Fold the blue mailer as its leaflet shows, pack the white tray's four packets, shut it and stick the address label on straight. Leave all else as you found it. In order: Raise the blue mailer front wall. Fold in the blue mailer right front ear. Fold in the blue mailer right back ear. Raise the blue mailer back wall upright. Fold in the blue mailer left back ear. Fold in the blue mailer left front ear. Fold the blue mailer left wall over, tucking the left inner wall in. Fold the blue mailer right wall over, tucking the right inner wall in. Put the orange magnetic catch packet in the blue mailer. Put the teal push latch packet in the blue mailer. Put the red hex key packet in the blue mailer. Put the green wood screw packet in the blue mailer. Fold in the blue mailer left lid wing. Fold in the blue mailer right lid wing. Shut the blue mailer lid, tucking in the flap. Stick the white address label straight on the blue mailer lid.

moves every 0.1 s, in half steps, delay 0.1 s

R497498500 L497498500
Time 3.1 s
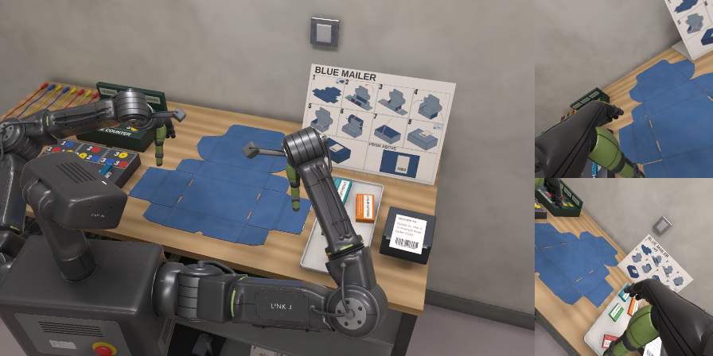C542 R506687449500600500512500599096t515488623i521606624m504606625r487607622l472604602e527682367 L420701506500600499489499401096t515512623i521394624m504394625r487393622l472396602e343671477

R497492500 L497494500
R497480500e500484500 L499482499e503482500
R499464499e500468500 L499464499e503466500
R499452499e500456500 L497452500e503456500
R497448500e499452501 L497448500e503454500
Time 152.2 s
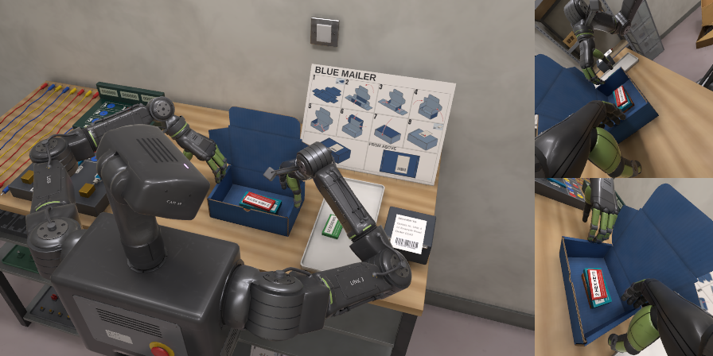C542 R507728484500600500457500590062t515508624i521585625m504585626r488585622l473588609e552715407 L442730510503600500406503534076t515499624i521408625m504408626r488407621l473408608e360686477

R542498484500466500500
R542498481500466500500
R542500481500464500500
R542500481500464500500
R540502483500464500500
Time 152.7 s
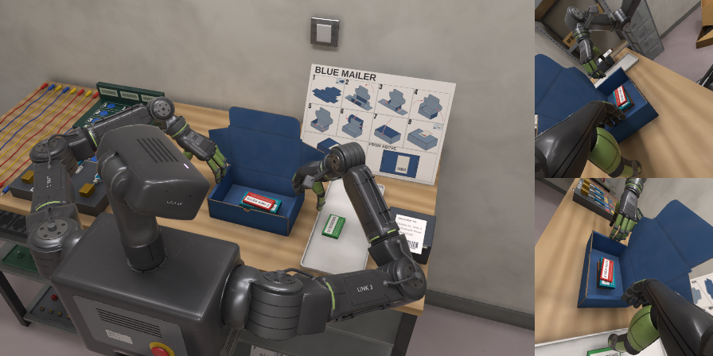C542 R519728479500600500430500572062t515508624i521585625m504585626r488585622l473588609e557712401 L442730510503600500406503534076t515499624i521408625m504408625r488407621l473408608e360686477

R542504484500464500500 Lm500500501
R540508483500464500500
R542510481500466500500
R540516483500468500500
R535524486500472500500
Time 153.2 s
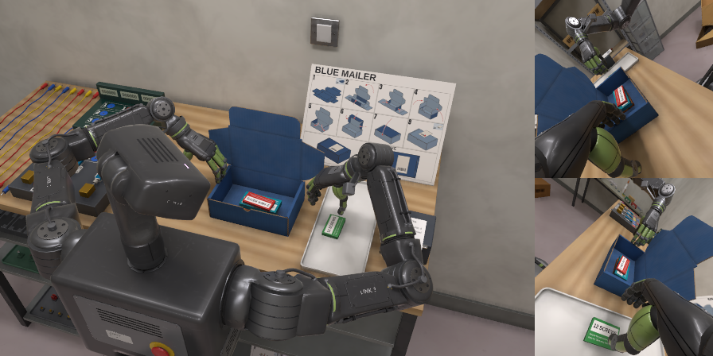C542 R530732475500600500411499546062t515508624i521585625m504585626r488585622l473588609e559711399 L442730510503600500406503534076t515499624i521408625m504408625r488407621l473408608e360686477

R521534492499480499500
R510538495499490499500e501504493
R501524496e503502494
R499506499 Lm499500501
hold
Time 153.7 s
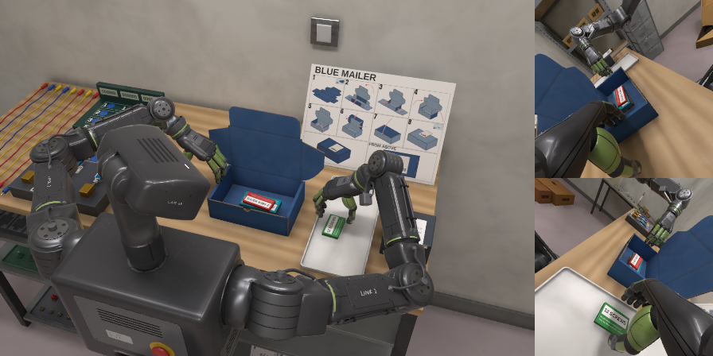C542 R532738474500600500408500540062t515508624i521585625m504585626r488585622l473588609e559712397 L442730510503600500406503534076t515499624i521408625m504408625r488407621l473408608e360686477

hold
R500498500
hold
R500498503t500501500m500499500l500499500 Lm500500502
R503496508
R506494511
R508494512
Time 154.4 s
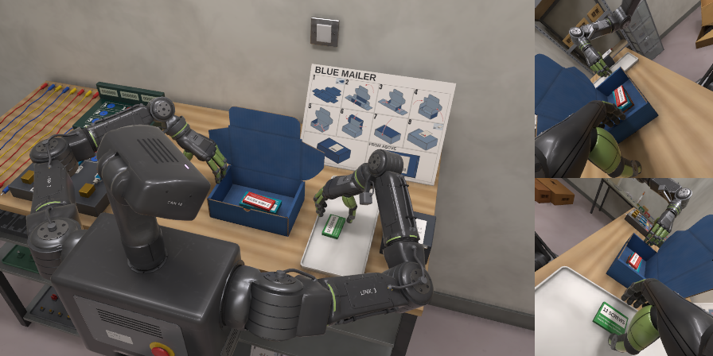C542 R534738475500600500408500540061t515509624i521585625m504585626r488585622l473587609e558712399 L442730510503600500406503535076t515499624i521408625m504408625r488407621l473408608e360686477

R505496510
hold
R500498500
hold
hold
R497504497i500499500r500499500
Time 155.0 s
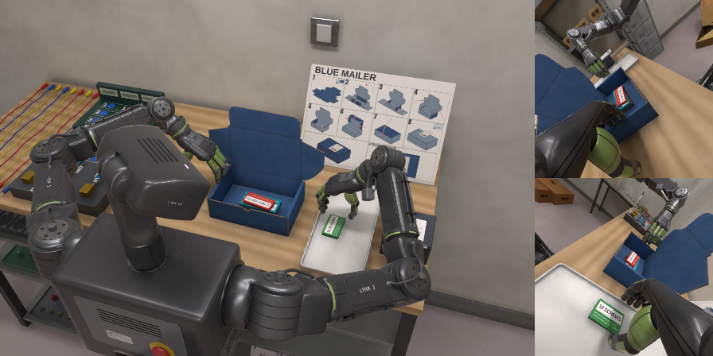C542 R534738477500600500408500540061t515509624i521585625m504585626r488585622l473587609e558711400 L442730510503600500406503535076t515499624i521408625m504408625r488407621l473408608e360686477

R495514490
R494526486
R492532485
R495532487
R497528494
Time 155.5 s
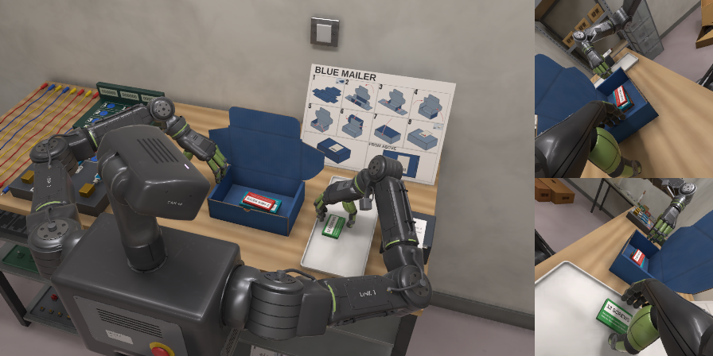C542 R533745474500600500408500540060t515509624i521584625m504585626r488584622l473587609e558714396 L442730510503600500406503535076t515499624i521408625m504408625r488407621l473408608e360686477

R499522499
R499518499
R499512499
hold
R499504499500500500500
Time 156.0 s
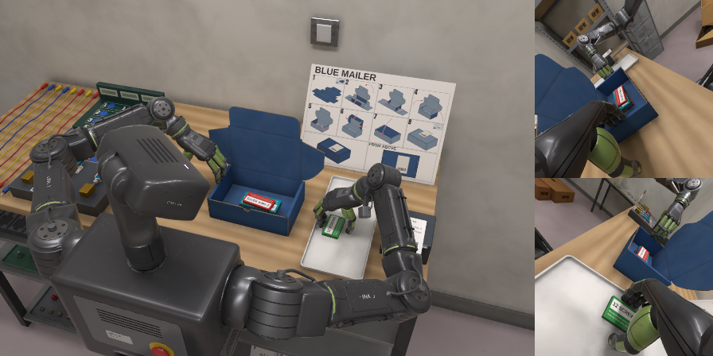C542 R533748474500600501408500540060t515509624i521584625m504584625r488584622l473587609e558716395 L442730510503600500406503534076t515499624i521408625m504408625r488407621l473408608e360686477

Rt500501500
Lm501499501
Rt500506500i500495500m500495500r500495500l499496500
hold
Ri500495500r500495500l500496500
Ri500495500m500495500r500495500l500496500 Lm500500502
Rt500505500i500495500m500495500r500495500l500496500
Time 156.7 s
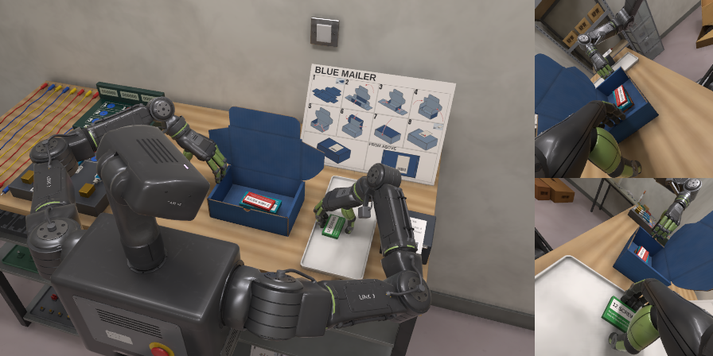C542 R533748474500600501408500540053t515511624i521579625m504580625r488577622l473581609e558716395 L442730510503600500406503534076t515499624i521408625m504407625r488407621l473408608e360686477

Rt500501500i500495500m500495500r500495500l500496500
Ri500495500m500495500r500495500l500496500
Ri500495500m500495500r500495500l500496500
Ri500495500m500495500r500495500l500496500
R501506499i500495500m500495500r500495500l500496500
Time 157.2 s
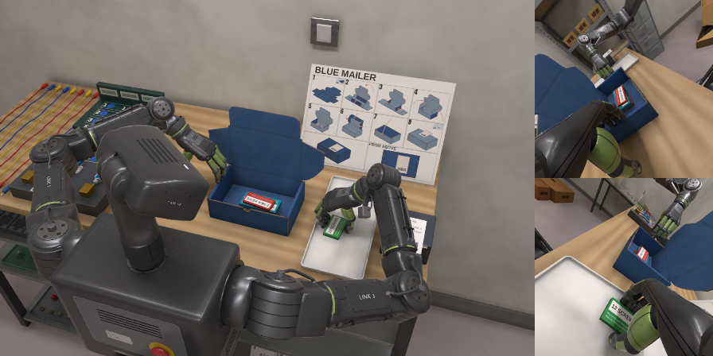C542 R533748474500600501408499540049t515510624i521576626m504573625r488571622l473575609e558716395 L442730510503600500406503534076t515499624i521408625m504407625r488407621l473408608e360686477

Ri500495500m500495500r500495500l500496500
Ri500494500m500495500r500494500l500496500
Ri500499500m500495500r500494500l500496500
Rm500495500r500494500l500495500
Rt500504500i500497499m500500499r500500499
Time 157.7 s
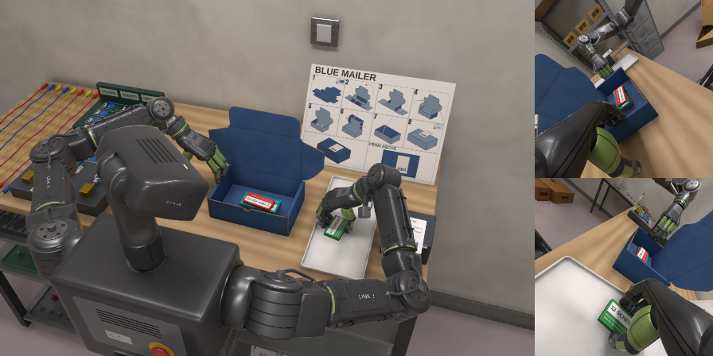C542 R533748474499600501408499540045t515510624i521575626m504566626r487563622l473568609e558716396 L442730510503600500406503534076t515499624i521408625m504407625r488407621l473408608e360686477

Rt500509500i500495499m500500499r500501499
Rt500513499i500492499m500499499 Lm500500501
Rt500515499m500497499r500498500
R500496497t500513499m500496499r500498499
R500482497t500514499i500494499m500494499r500497499l500498500
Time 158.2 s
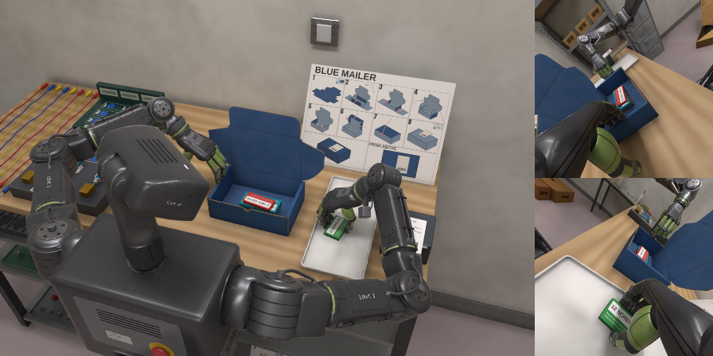C542 R533748474500600500408500540041t516514624i521571625m504568625r487565622l473567609e558716396 L442730510503600500406503534076t515499624i521408625m504408625r488407621l473408608e360686477

R499456499m500493498r501496499
R497430500r501497499
R492424500500506500500
R479436505500514500500
R468454511500524500500
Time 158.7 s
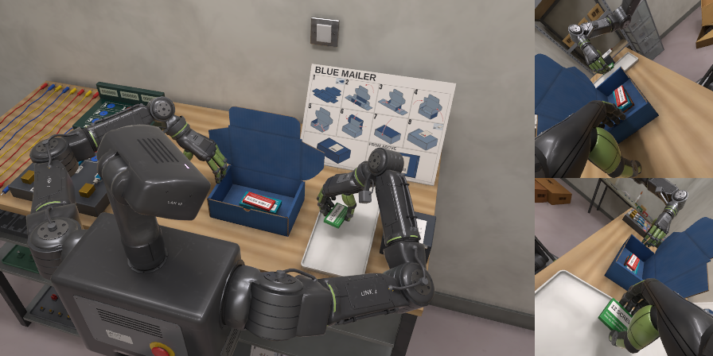C542 R530732475500600500411500547040t516513625i521570625m503567625r488564621l473565609e559711398 L442730510503600500406502534076t515499624i521408625m504408625r488407621l473408608e360686477

R460472515500532500500
R455482516500536500500
R453488516500538500500
R451490518500538500500
R453494516500538500500t498514498r500498500
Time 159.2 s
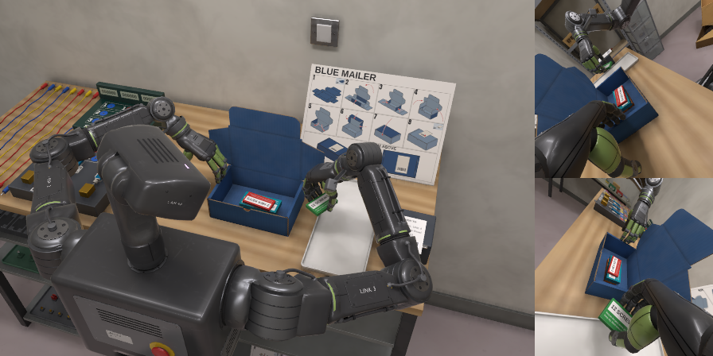C542 R518728480500600500433500574040t516513625i521570625m503567625r488564621l473565609e558711400 L442730510503600500406502534076t515499624i521408625m504408625r488407621l473408608e360686477

R454496518500538500500
R454498518500538500500 Lm499500502
R454498518500538500500
R453500516500538500500
R454500518500538500500
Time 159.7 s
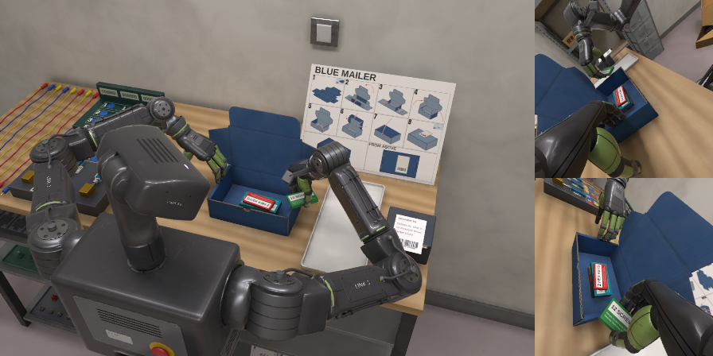C542 R507728484500600500460500591040t515513624i521570625m503567625r488565622l473565609e553713407 L442730510503600500406503535076t515499624i521408625m504408625r488407621l473408608e360686477

R454498518500538500500
R454498518500538500500
R454498518500538500500
R453498516500536500500 Lm500500501
R454498515501536499500
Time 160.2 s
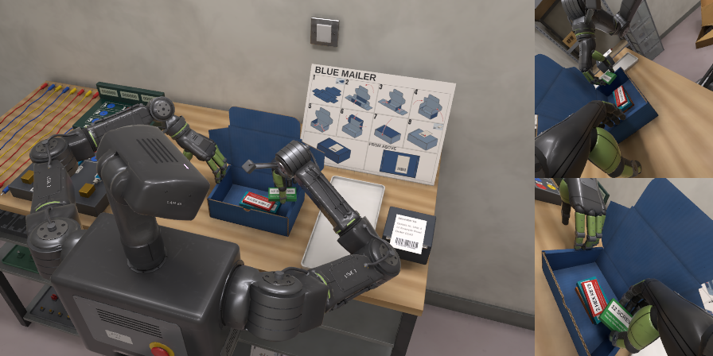C542 R493728490500600500497500600040t515513624i521570625m503567625r488565622l473565609e544715418 L442730510503600500406503535076t515499624i521408625m504407625r488407621l473408608e360686477

R455500516501538499500
R454498518500538500500
R458504516500534500500
R465518512500530500500
R476532508500520500500
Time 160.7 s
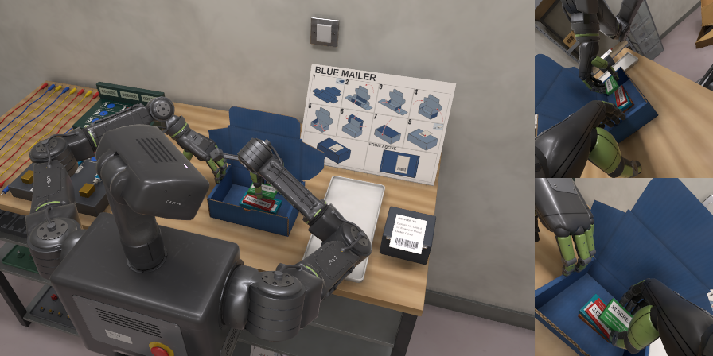C542 R482730494500600500529500596040t515513624i521570625m503567625r488565622l473565609e530715429 L442730510503600500406503535076t515499624i521408625m504407625r488407621l473408608e360686477

R489540503500510500500
R497538500
R501528499
R501516499 Lm500500502
hold
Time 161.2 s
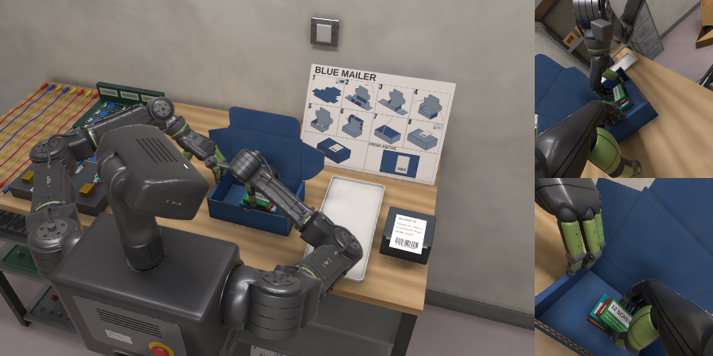C542 R481738495500600500531500595040t515513624i521570625m503567625r488565622l473565609e528720427 L442730510503600500406503535076t515499624i521408625m504407625r488407621l473408608e360686477

hold
R501498499
Ri499496499m501494498r500497499
R501500499t499507499i500498499m501497499r500498500 L497504497m500501501
R501502499t499500500i501500500m499500500r501500500 L496486499499496507500
Rt500498500i500502500m499502500r500503500l500502500 L492474500496490507500
Rt500497500i500505500m500505500r500505500l500505500 L486470503492480506500
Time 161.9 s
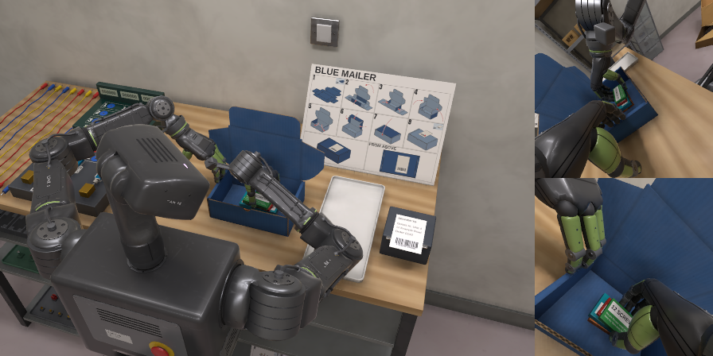C542 R481739495500600500531500595043t515511624i522571625m503568625r488566622l473565609e528720427 L441727510500600498405501531076t515499624i521408625m504408626r488407621l473408608e360685477

R501498496t500492500i500513500m500517500r500516500l500514500 L479478505489474506500m500500499
R501494496t500481499i500523500m501522500r500526500l498525499 L475486507487470505500
R501492499t501483500i500524501m500528500r500525501l498527496 L476490508487468505500
R501490499t500488500m501520500r500517500l501519495 L476490508486468506500
R500490497r500512499l501510495 L476492508485468505500e484488494
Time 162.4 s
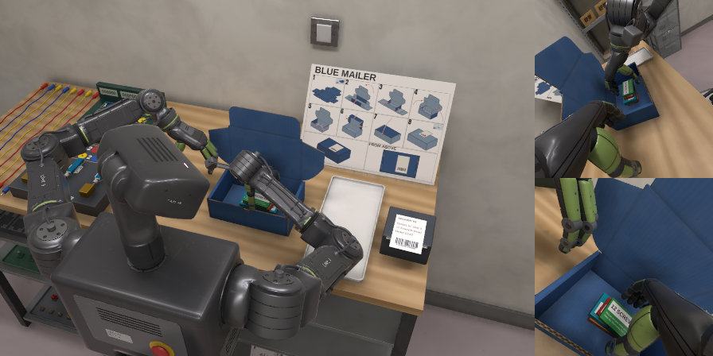C542 R481738495500600500531500595092t515492624i521599626m504599626r488595623l472595607e528719427 L434724512497599486400498504076t515499624i521408625m504408625r488407621l473408608e355683475

R500490497i500503500l500507497 L475492507486468503500
Rr500505499 L475492507487470505500
L475492507487470505500
L476492508486468506500
L479492508486468506500
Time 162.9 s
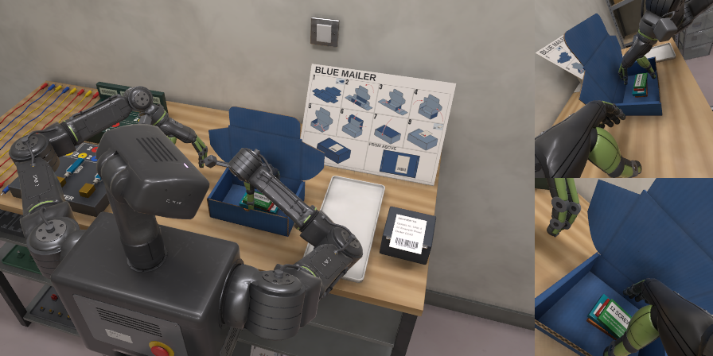C542 R481737495500600500531500595095t515491624i521600626m504602626r488602622l472601604e528719428 L428722514499596473403493477076t515499624i521408625m504408625r488407621l473408608e350680473

L486492512486468503500
L497492519487468499500
R506498497500496500500 L507492522487468499500
R510498495503488500500 L512492525487470499500
R514502494503480500500 L517492526489470498500e517494511
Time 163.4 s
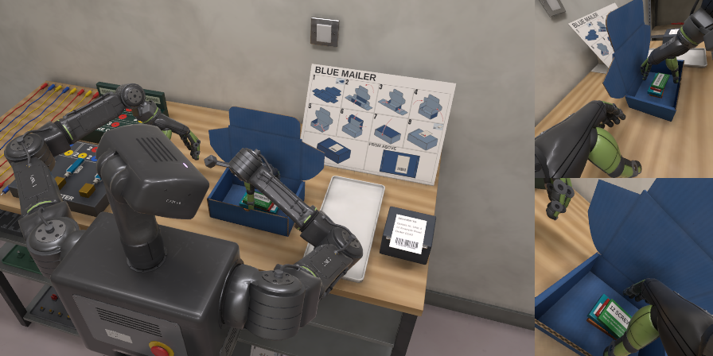C542 R481737495500600501527499596094t515491624i521600626m504602626r488603622l472602604e530719427 L427720520509591461416486448076t515499624i521408625m504408625r488407621l473408608e351680473

R518506492503476500500 L517494526487468496500e516492506
R517518494503476500500e533506476 L515494525487468496500
R511542494503482500500 L514496523489468498500
R507548498503490500500 L515488525490468496500
R504556496500496500500 L515498522487468496500
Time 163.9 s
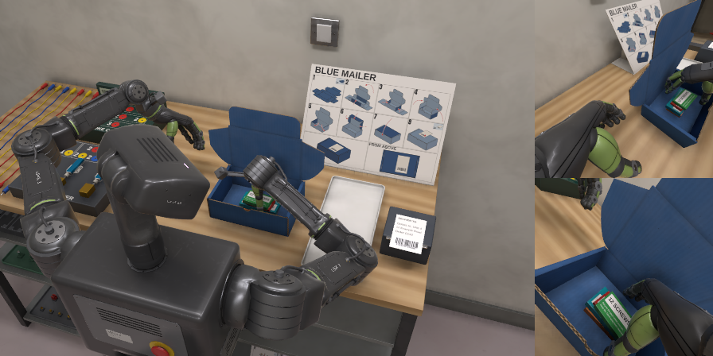C542 R485745494500600503509497600095t515491624i521600626m504602626r488603622l472602604e536722420 L431719527525586455434480427076t515499624i521408625m504408625r488407621l473408608e354677475

R501542499 L527496511487468496500
R501528499 L542496492490468496500
R501524496m500501500 L550494478493470496500
R501528496t501502501m500502500 L548498474494476495500
R501530496t501503501 L537498480496484496500
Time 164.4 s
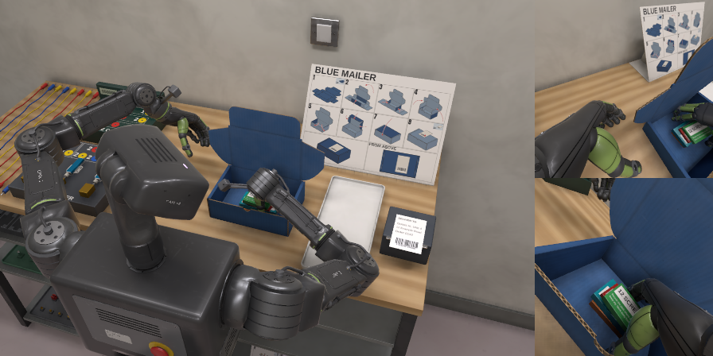C542 R485749494500600504509496600096t514489623i521600626m504601625r488603622l472602604e536724418 L441718526539581456454475414076t515499624i521408625m504408625r488407621l473408608e355676475

R503530494 L517500491499492499500
Rt502504501i500503499m500504501
Rt502505502
Ri500504499m501504501
Rt502506502m501505501 L503498500
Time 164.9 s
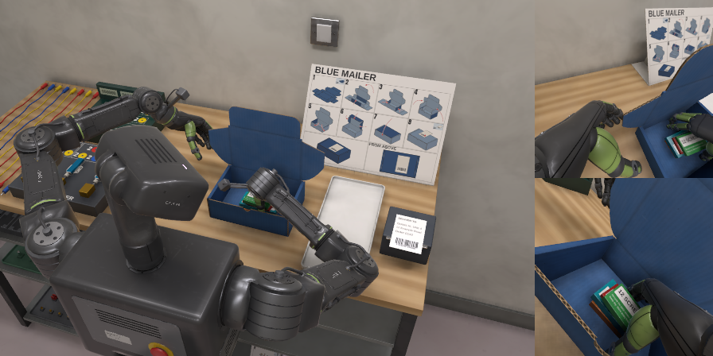C542 R485749494500600504509496600096t514489623i521600626m504600625r488603622l472602604e536724418 L444718524543580457459475412076t515499624i521408625m504408625r488407621l473408608e355676475

hold
Rt502506502i500499500m501505501 L506498503
Rt501505502m500502501
Rt501508502i500496501m500500501 L503500503
Rt501506502
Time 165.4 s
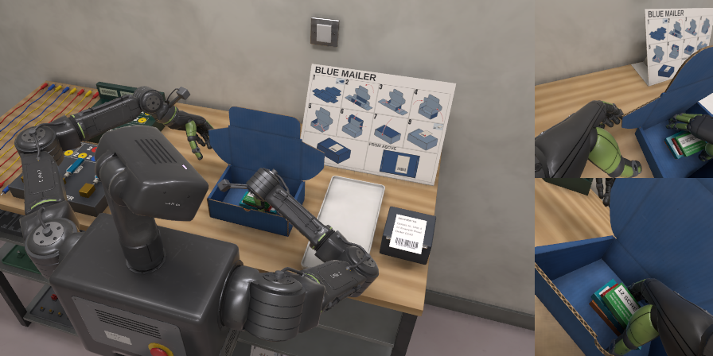C542 R485749494500600504509496600096t514490624i521601625m504601625r488603622l472602604e536724418 L445718525543580457459475412076t515499624i521408625m504408625r488407621l473408608e356676475

Rt501505501i500499500
hold
Rm501496500r500493500l501494503 L499496489
Rt501504502r500492500 L496494478503500500500
Rr500493500 L493494466504498498500
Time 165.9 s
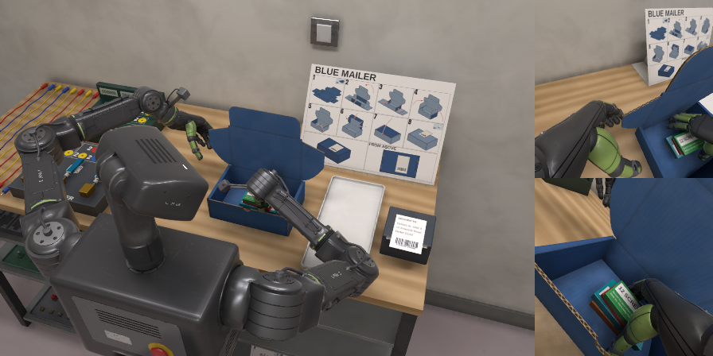C542 R485749495500600504509496599096t514489623i521600626m504599624r488597622l472597606e536724418 L444718523543580458459476412076t515499624i521408625m504408625r488407621l473408608e354676474

Rl500497501 L491498457507500495500
Rt501505502i500501500m500503501r500508500l499506497 L494502454512500492500
Rr500508500 L501506452519500488500
Ri500501500 L509510454523500483500i500503501e458506472
Rt501504501 L516512455527500482500i500505501
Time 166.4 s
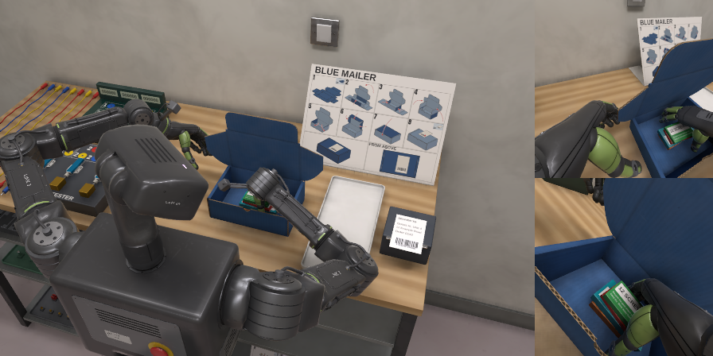C542 R485749495500600504509496600096t514488623i521601626m503600624r488602622l472601604e536724418 L443719513549581468459490410078t515499624i520404624m504408625r488407621l473408608e342677468

L526510456530502484500
L535512459532502489500i501506501
Rt502507502i500499500m501501501 L544510464534498496500i502505501
Rt502506502 L550508472534494501500
L553506483533488506500i503504501
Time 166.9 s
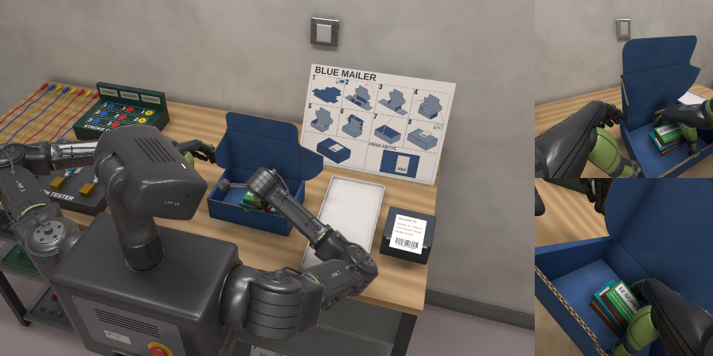C542 R485749494500600503509497600096t514489623i521601625m503600624r488602622l472602604e536724418 L452722503557582497461523411075t515499624i520409626m504408625r488407621l473408608e341683467

Rt501505501i500501500m501502501 L553506492530484508500
L554506500527482511500e571518541
Rt501504501 L551504509525480514500i501499500
L549502518521478516500i501498499
L545504525516480518500i501497499
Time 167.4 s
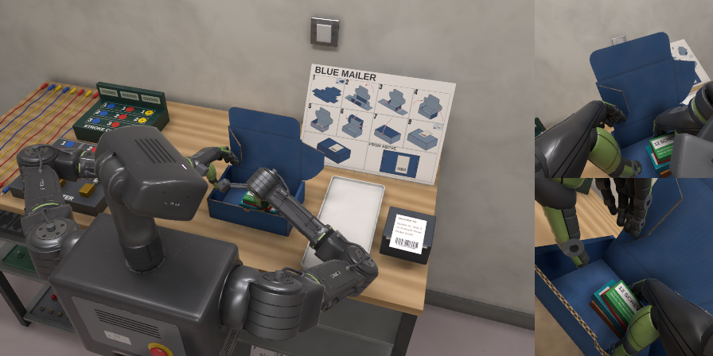C542 R485749494500600503509497600096t514489623i521602625m504601624r488602622l472602604e536724418 L464724505545585526473541413073t515499624i522412626m504408625r488407621l473408608e359688477

L535502527511484515500i501496499
L524500524506490511500i500496500
L513500515503496506500i500496500
L506500508i499497500m501498500
hold
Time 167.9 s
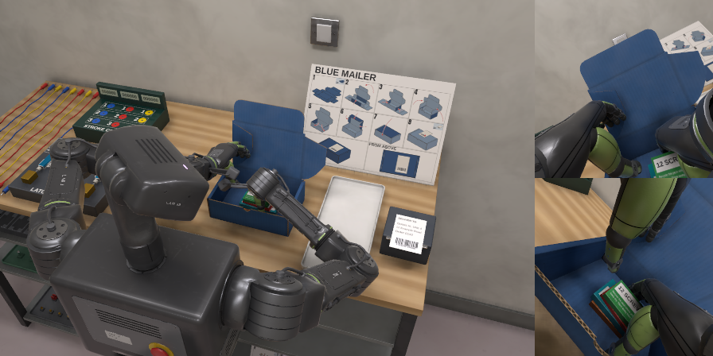C542 R485749494500600503509497600096t514489623i521602625m504600624r488602622l472602604e536724418 L469724509536587535477544413075t515499624i522409626m504409625r488407621l473408608e370688480

Li500496499m500498500
R503528494 L500500500i500496499m500498500
R503512494t501503501i500501500m500502501r500501500 L485498489496506496500
R503490494t501502501i500502500m500503501r500502500l500501500 L466494475492512490500i499496500
R501458496t500499500i500502499m500503501r500503500l500501499 L442490469487518491500e409490469
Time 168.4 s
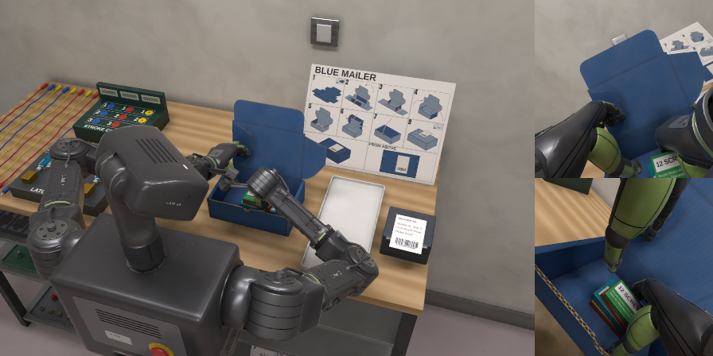C542 R485749494500600502509498600096t515491624i521603625m504603625r488603622l472602603e536724418 L466724507540586531474543413077t515499624i521407625m504407625r488407621l473408608e364689478

R500426497 L422486467484522496500m500501500e392476456
R505414488500504500500 L415474469487520505500e399458451
R515422481497508500500i500504499 L418466471491514516500i500501500
R520438478497510500500 L436460472498506520500i500503500
R523458478496510499500 L460460469504502520500
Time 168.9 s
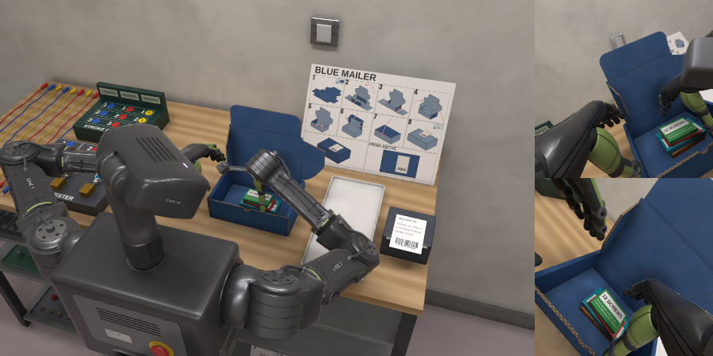C542 R488730491500600501514499599096t515489623i521603625m504604625r488605622l473600605e537716423 L445717499537591517460532414077t515499624i520406625m504407625r488407621l473408608e341679467

R516478485497508500500 L482474478503500514500
L494490492
hold
hold
hold
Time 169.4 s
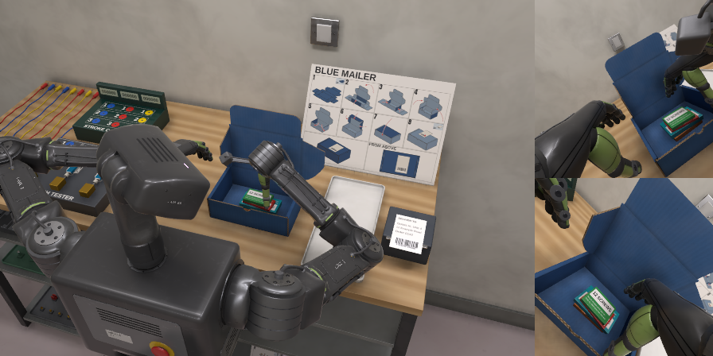C542 R490727490500600500518500598096t515489623i521604625m504604625r488605622l473600605e538714423 L442714497532593518458531415076t515499624i520408625m504407625r488407621l473408608e340676466

hold
R503498497 L501498496
L501498496
hold
hold
R515484495500500508500t500510501i500489501m500490500r500489500l500490504 L511488497501500501500t500488500i501511500m500511500r500511500l500511501
